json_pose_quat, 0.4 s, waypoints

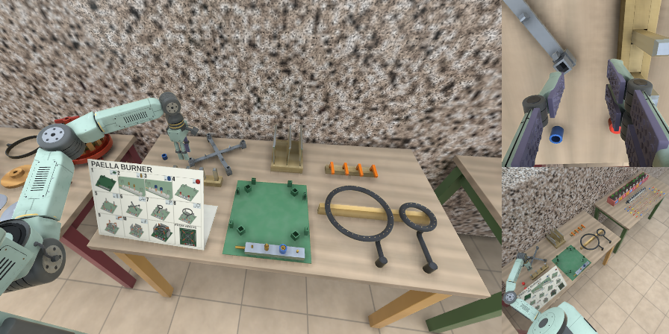R 795 -177 113, 0 0 -100, -100 2 0, 42. Base. Camera 97 -599 785, 68 12 -72, 15 -99 -3
{"arm": {"position": [0.795, -0.177, 0.113], "rotation": [0.002, 0.700, -0.715, -0.001], "gripper": 0.042}, "base": [0.000, 0.000, 0.000]}

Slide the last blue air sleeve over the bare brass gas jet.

{"arm": {"position": [0.850, -0.032, 0.059], "rotation": [0.000, 0.700, -0.714, -0.002]}}
